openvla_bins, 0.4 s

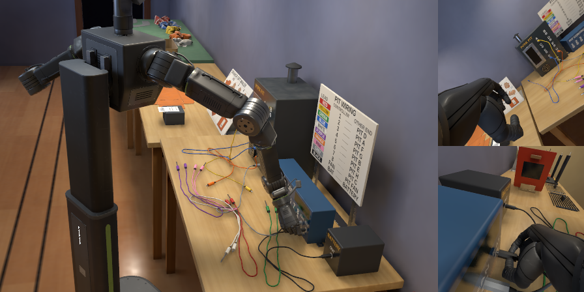R 283 303 1664, 43 73 53, 8 55 -83, 2, tips 13 28 91, 16 46 92, 5 38 52, -8 36 47, -19 35 43. L -428 -301 2141, 27 82 50, -91 39 -15, 13, tips 14 -21 90, 14 -57 92, 5 -36 62, -8 -34 55, -18 -33 50. Base. Camera 994, 5 -91 -42

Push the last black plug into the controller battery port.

128 128 130 181 126 140 0 128 128 128 128 128 128 128 128 128 128 128 128 128 128 128 128 128 128 128 128 128 40 128 128 128 128 128 128 128 128 128 128 128 128 128 128 128 128 128 128
